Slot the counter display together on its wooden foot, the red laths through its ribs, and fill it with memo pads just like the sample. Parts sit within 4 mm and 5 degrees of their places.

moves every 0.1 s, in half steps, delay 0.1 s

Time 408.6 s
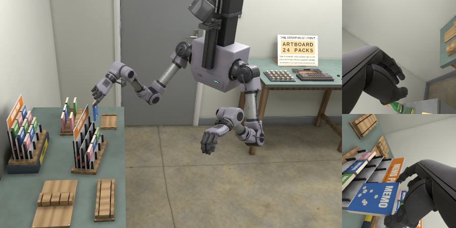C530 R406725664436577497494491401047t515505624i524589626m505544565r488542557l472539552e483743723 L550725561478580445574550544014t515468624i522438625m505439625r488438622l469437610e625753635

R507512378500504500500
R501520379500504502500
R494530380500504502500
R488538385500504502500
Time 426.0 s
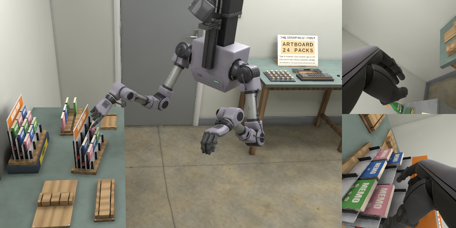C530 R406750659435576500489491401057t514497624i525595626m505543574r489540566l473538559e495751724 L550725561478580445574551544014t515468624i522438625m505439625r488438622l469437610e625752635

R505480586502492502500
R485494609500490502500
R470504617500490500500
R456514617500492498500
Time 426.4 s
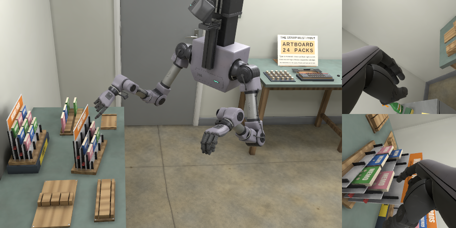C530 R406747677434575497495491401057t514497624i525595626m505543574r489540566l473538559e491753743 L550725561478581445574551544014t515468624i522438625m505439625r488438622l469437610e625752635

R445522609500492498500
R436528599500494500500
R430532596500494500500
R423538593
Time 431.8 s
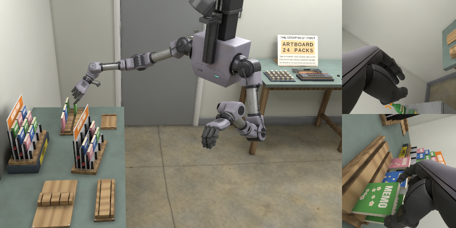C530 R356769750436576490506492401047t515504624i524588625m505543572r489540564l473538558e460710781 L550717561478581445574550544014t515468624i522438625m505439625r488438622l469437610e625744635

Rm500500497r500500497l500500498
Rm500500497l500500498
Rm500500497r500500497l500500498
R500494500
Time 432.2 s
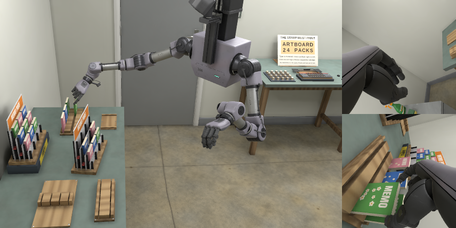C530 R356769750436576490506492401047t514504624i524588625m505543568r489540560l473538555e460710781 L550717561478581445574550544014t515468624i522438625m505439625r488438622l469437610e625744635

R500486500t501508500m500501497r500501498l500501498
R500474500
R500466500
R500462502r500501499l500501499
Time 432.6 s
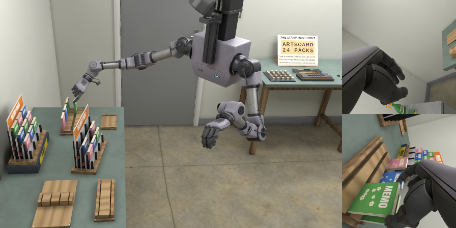C530 R356765749436576490506492400047t514504624i524588625m505544565r488541558l473539553e461709783 L550717561478581445574550544014t515468624i522438625m505439625r488438622l469437610e625744635

R500462500
R500476500
hold
R500500500
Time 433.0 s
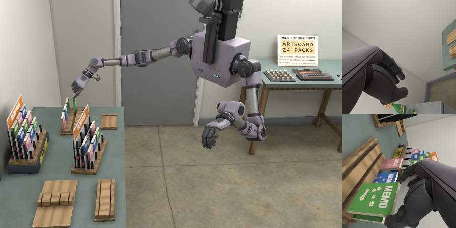C530 R356759749436576490505492400047t514504624i524588625m505544565r488542557l472539552e462707787 L550717561478581445574550544014t515468624i522438625m505439625r488438622l469437610e625744635

hold
hold
hold
R504492484500502500500t502508500
R511482467
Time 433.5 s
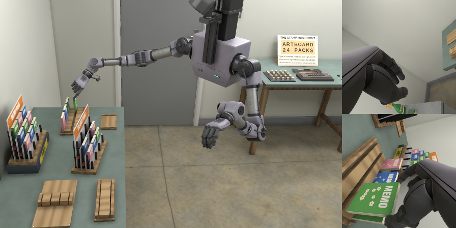C530 R356759750436576490506492401047t514504624i524588625m505544565r488542557l472539552e462707787 L550717561478581445574550544014t515468624i522438625m505439625r488438622l469437610e625744635

R521468443500502500500
R531458420498504500500
R536452409
R539448403498504500500
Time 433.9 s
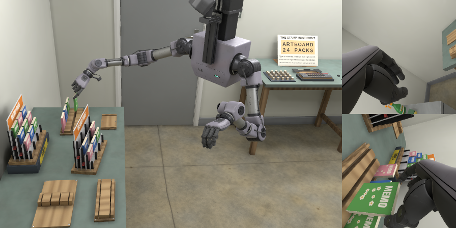C530 R360752738436576492503492400047t515504624i524588625m505544565r488542557l472539552e464708791 L550717561478581445574550544014t515468624i522438625m505439625r488438622l469437610e625744635

R539448407
R539448407498504500500
R540448409500504500500
R540446409500504500500
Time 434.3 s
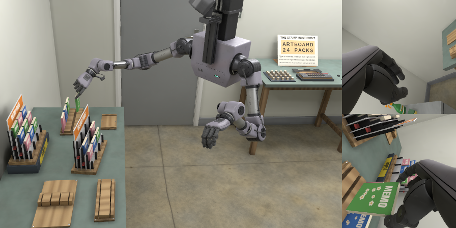C530 R369741717436577493500491400047t515504624i524588625m505544565r488542557l472539552e466714787 L550717561478580445574550544014t515468624i522438625m505439625r488438622l469437610e625744635

R540448413
R541450419500504500500
R532462438
R520476461
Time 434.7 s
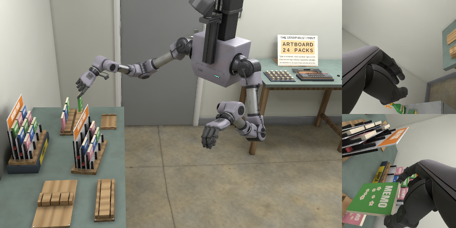C530 R378730699436577495497491400047t515504624i524588625m505544565r488542557l472539552e466723772 L550717561478580445574550544014t515468624i522438625m505439625r488438622l469437610e625744635

R511488481
hold
R500500500
hold
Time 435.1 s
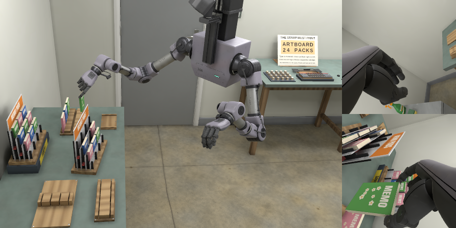C530 R381726693436577495497491400047t515504624i524588625m505544564r488542557l472539552e467725765 L550717561478580445574550544014t515468624i522438625m505439625r488438622l469437610e625744635

hold
R500508500t500508500e500510500 L500508500e500508500
R500524500e500524500 L500522500e500522500
R500540500e502538500 L500538500e500536500
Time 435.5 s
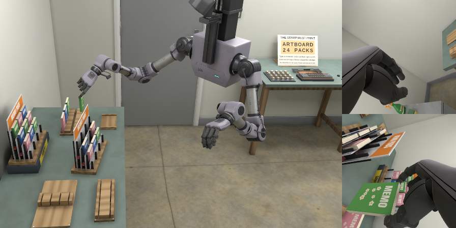C530 R381727693436577495497491400047t515504624i524588625m505544564r488542557l472539552e466726765 L550717561478580445574551544014t515468624i522438625m505439625r488438622l469437610e625745635

R500548500e502544500 L500548500e501542504
R500550500e504546501 L500550500e503544507
R500546500e502542500 L500546500e501542504
R500540500e500540500 L500542500e500542500
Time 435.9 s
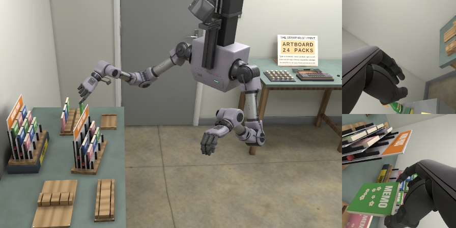C530 R381737693436577495497491400047t515504624i524588625m505544564r488542557l472539552e467735765 L550727561478580445574551544014t515468624i522438625m505439625r488438622l469437610e626754636

R500536500e500540500 L500538500e500540498
R500538500e500540500 L500540500e500540500
R500540500e500540500 L500540500e500540500
R500534500e498538500 L500534500e499538496
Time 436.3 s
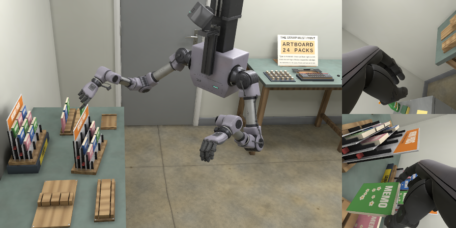C530 R381746693436577495497491400047t515504624i524588625m505544565r488542557l472539552e467744765 L550736561478580445574551544014t515468624i522438625m505439625r488438622l469437610e626763636

R500520500e496532499 L500522500e498532490
R498506500
hold
hold
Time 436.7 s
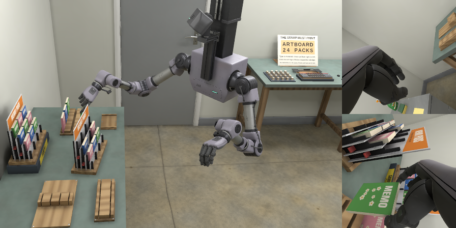C530 R381751693436577495497491400047t515504624i524588625m505544564r488542557l472539552e466750765 L550741561478581445574550544014t515468624i522438625m505439625r488438622l469437610e625769635

hold
R502502500
R506496501
R520482501
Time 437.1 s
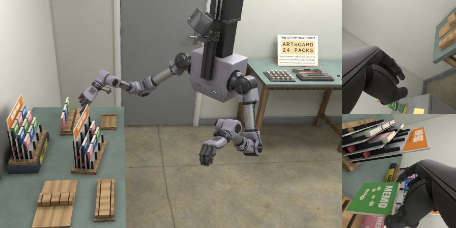C530 R381751693436577495497491400047t515504624i524588625m505544564r488542557l472539552e466750765 L550741561478581445574550544014t515468624i522438625m505439625r488438622l469437610e625769635

R541466498500502500500
R564446494498502500500
R582434482
R588434469500502500500
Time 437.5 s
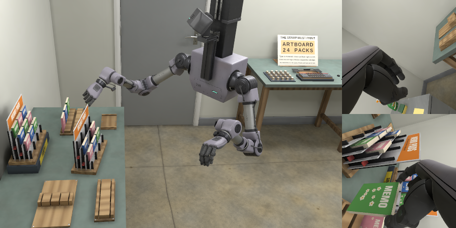C530 R389744693436576495496490401047t515504624i524588625m505544564r488542557l472539552e467750769 L550741561478581445574550544014t515468624i522438625m505439625r488438622l469437610e625769635

R585440450
R578450429498504498500
R562464411498504498500
R543480393500504500500
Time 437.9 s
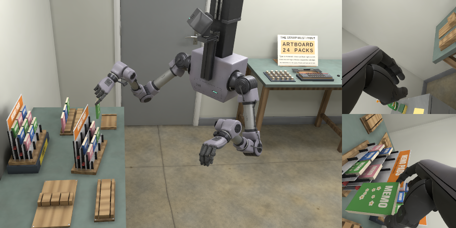C530 R407731683436576496494489401047t515504624i524588625m505544564r488542557l472539552e471756749 L550741561478580445574550544014t515468624i522438625m505439625r488438622l469437610e625769635

R524494382502504500500
R507508380502504498500
R492514385502504500500
R482516406502504500500
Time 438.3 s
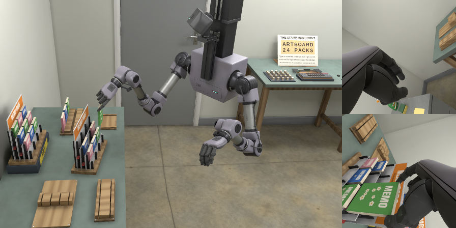C530 R413730659436577497491489401047t515504624i524588625m505544564r488542557l472539552e485755710 L550741561478580445574550544014t515468624i522438625m505439625r488438622l469437610e625769635

R481516428
R484512449
R486510461500500502500
R487510468
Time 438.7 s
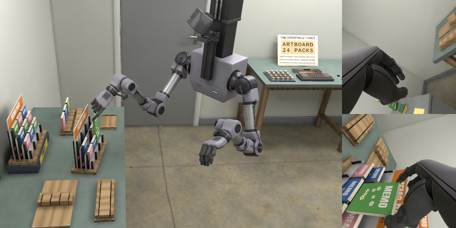C530 R409733643437577500489490401047t515504624i524588625m505544564r488542557l472539552e489749700 L550741561478580445574550544014t515468624i522438625m505439625r488438622l469437610e625769635

R486510474
R485510481500502500500
R483512489
R483516495
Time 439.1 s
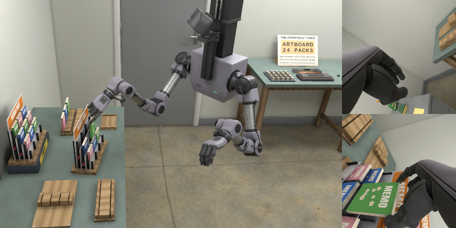C530 R406735638436577500488491401047t515504624i524588625m505544564r488542557l472539552e489747697 L550741561478580445574550544014t515468624i522438625m505439625r488438622l469437610e625769635

R484516500
R488512502
R492506501
hold
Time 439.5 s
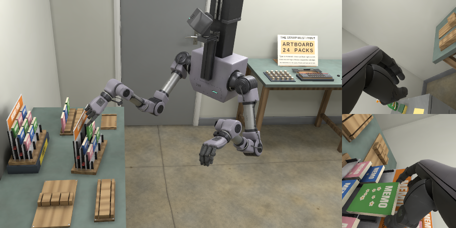C530 R402738637436577500488491401047t515504624i524588625m505544564r488542557l472539552e487747698 L550741561478581445574550544014t515468624i522438625m505439625r488438622l469437610e625769635

hold
hold
R498508500500498500500
R498518500
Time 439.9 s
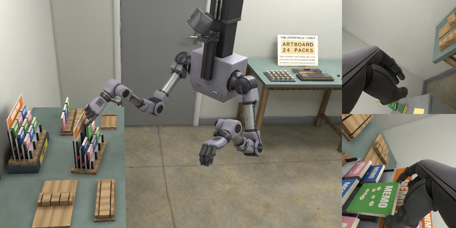C530 R402738637436577500488490401047t515504624i524588625m505544564r488542557l472539552e487747699 L550741561478581445574550544014t515468624i522438625m505439625r488438622l469437610e625769635

R498528500
R500530498
R500526500
R500522500
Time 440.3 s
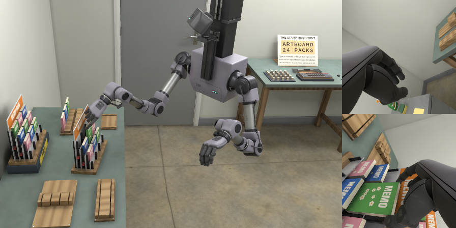C530 R402743637436577500489490401047t515504624i524588625m505544564r488542557l472539552e488749700 L550741561478581445574550544014t515468624i522438625m505439625r488438622l469437610e625769635

hold
R500504500
R500500500
hold
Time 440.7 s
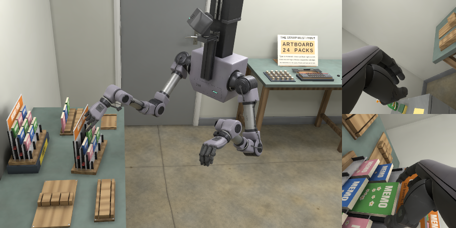C530 R402746637436577500489490401047t515504624i524588625m505544564r488542557l472539552e488750701 L550741561478581445574550544014t515468624i522438625m505439625r488438622l469437610e625769635

R500500500
R500508500
R500516500
R500526500
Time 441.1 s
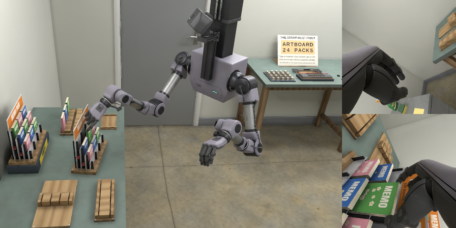C530 R402747637436577500489490401047t515504624i524588625m505544564r488542557l472539552e489750701 L550741561478580445574550544014t515468624i522438625m505439625r488438622l469437610e625769635

R500528500
R500522500
R500512500
hold
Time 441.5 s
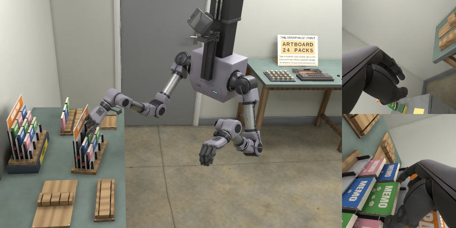C530 R402752637436577500489491401047t515504624i524588625m505544564r488542557l472539552e490752703 L550741561478581445574550544014t515468624i522438625m505439625r488438622l469437610e625769635

R500502500t502508501
R500502500
hold
Rt502506500i499494500
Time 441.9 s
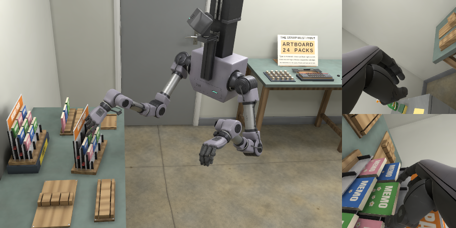C530 R402753637436577500489491401047t514504624i524588625m505544564r488542557l472539552e490753703 L550741561478580445574551544014t515468624i522438625m505439625r488438622l469437610e625769635

Rt501502500i500498500
Rt500499500i500501500
R500502500500500500500
Rt500499500i500501500
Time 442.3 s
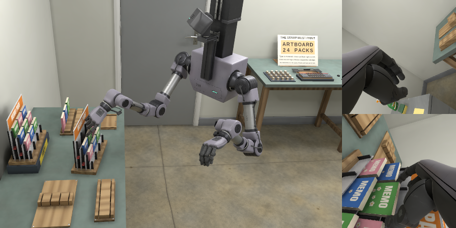C530 R402753637436577500489491401048t514504624i524590625m505544564r488542557l472539552e490753703 L550741561478580445574550544014t515468624i522438625m505439625r488438622l469437610e625769635

Rt501499500
Rt501496500i500503500
Rt501493500i500505500m500499503r500499503l500499502
Rt502493500i500504500m500499506r500499505l500499504
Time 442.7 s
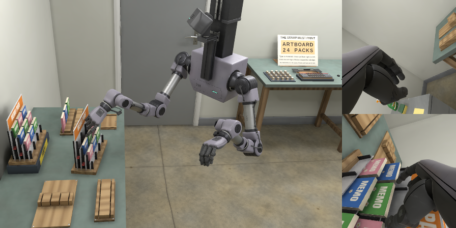C530 R402753637436577500489491401051t513502624i525592625m505544565r488542557l472539552e490753703 L550741561478580445574550544014t515468624i522438625m505439625r488438622l469437610e625769635

Rt503494500m500500506r500498506l500498505
Rm500500506r500499505l500499505
Rt503498500r500500504
Rr500500502l500500502
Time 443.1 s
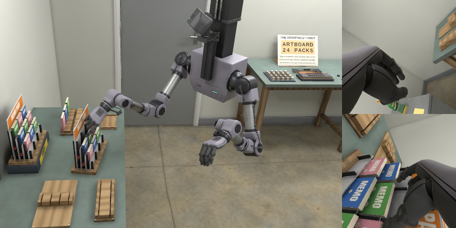C530 R401753637436577500489491401059t514495624i525595625m505543572r489540564l473537558e490753703 L550741561478580445574551544014t515468624i522438625m505439625r488438622l469437610e625769635

Rt503501500m500500501r500500501
Rm500500501
Rt503502500
hold
R502500500
R506490501
R512476500t503502501
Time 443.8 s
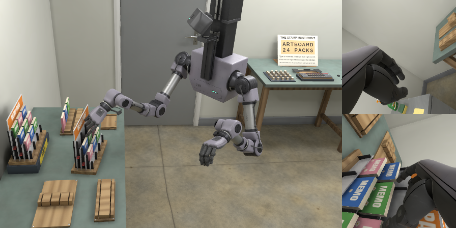C530 R402753637436577500489491401058t516496624i525595625m505543574r489540566l473537559e490753703 L550741561478581445574550544014t515468624i522438625m505439625r488438622l469437610e625769635

R522456503t500501500
R528440513500498502500t498500500
R518426537499498504500
R500418563499498504500
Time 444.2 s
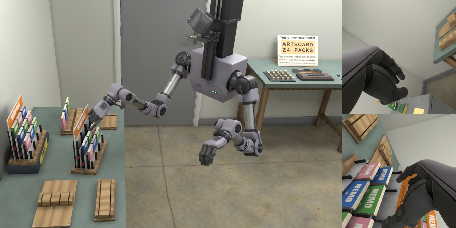C530 R407742639436576499490490401057t516497624i525595625m505543574r489540566l473537559e491752701 L550741561478580445574550544014t515468624i522438625m505439625r488438622l469437610e625769635

R477422581499498506500
R461430597499496506500
R449450607499496506500
R442470610499496506500
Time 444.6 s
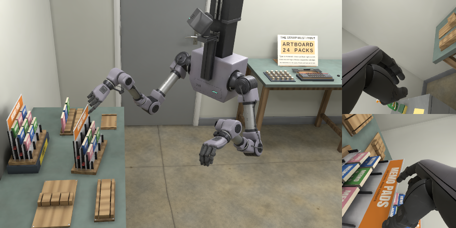C530 R401726657432573497493489401057t515497624i525595625m505543574r489540566l473537559e481751709 L550741561478581445574551544014t515468624i522438625m505439625r488438622l469437610e625769635

R436490610499496506500
R430504611499496506500
R429516604499496506500
R429526604499496506500
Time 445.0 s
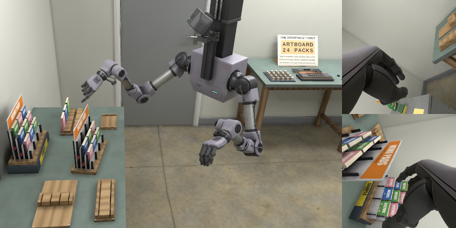C530 R387725681429570495496489401057t515497624i525595625m505543574r489540566l473537559e465749740 L550741561477581445574551544014t515468624i522438625m505439625r488438622l469437610e626769635

R431536603499496506500
R431542603499496506500
R432548599499496506500
R432554599499494506500
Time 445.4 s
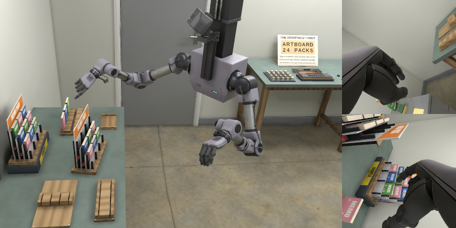C530 R372733703426567493499489401057t515497624i525595625m505543574r489540566l473537559e461740773 L550741561478581445574551544014t515468624i522438625m505439625r488438622l469437610e626769635

R437558595
R439560594501496504500
R441564594501496506500
R443568596501496506500
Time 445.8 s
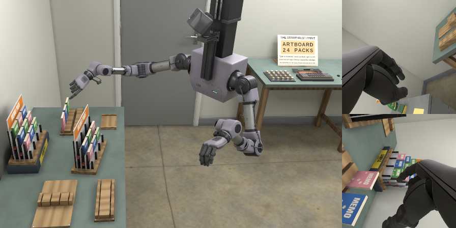C530 R358745724424564490503489401057t515497624i525595625m505543574r489540566l473537559e462729790 L550741561478581445574551544014t515468624i522438625m505439625r488438622l469437610e625769635

R447568595501496504500
R452566588501496504500
R465554567
R479538543502498502500
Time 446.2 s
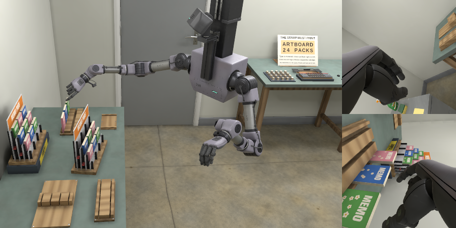C530 R346760744422562488506489401057t515497624i525595625m505543574r489540566l473537559e460726790 L550741561478580445574551544014t515468624i522438625m505439625r488438622l469437610e625769635

R488520522
hold
hold
hold
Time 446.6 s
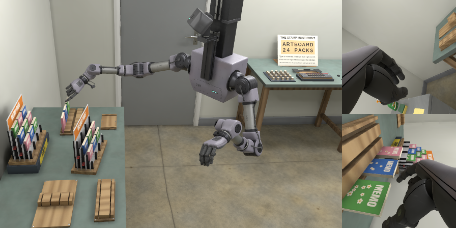C530 R344763748422561488507490401057t515497624i525595625m505543574r489540566l473537559e458727786 L550741561478580445574551544014t515468624i522438625m505439625r488438622l469437610e625769635

R500504502
R498510502
R498520500
R498526500
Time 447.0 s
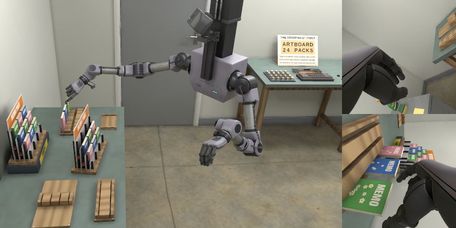C530 R344765748422561488507490401057t515497624i525595625m505543574r489540566l473537559e458727785 L550741561478581445574550544014t515468624i522438625m505439625r488438622l469437610e625769635

R498522500
R500514500
hold
R500502500
